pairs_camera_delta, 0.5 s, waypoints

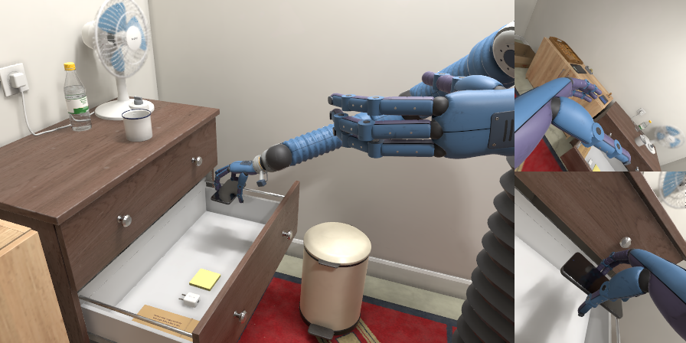R -91 76 1469, -33 77 55, -87 -48 15, 78, tips 15 -1 144, 23 92 143, 6 92 142, -9 35 58. L 146 -88 468, -50 -31 81, 86 -32 41, 116, tips 15 27 139, 23 -111 142, 6 -111 142, -11 -111 137. Camera 1315, 0 -89 -46

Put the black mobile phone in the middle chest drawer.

R: position x=-4 y=+107 z=+56 rotation rx=-6.3 ry=+6.7 rz=-13.2 grip=-16 thumb thumb_x=+0 thumb_y=+27 thumb_z=+3 index index_x=+0 index_y=-20 index_z=-2 middle middle_x=+0 middle_y=-20 middle_z=-4 ring ring_x=+0 ring_y=+0 ring_z=+0 | L: position x=+0 y=+0 z=+0
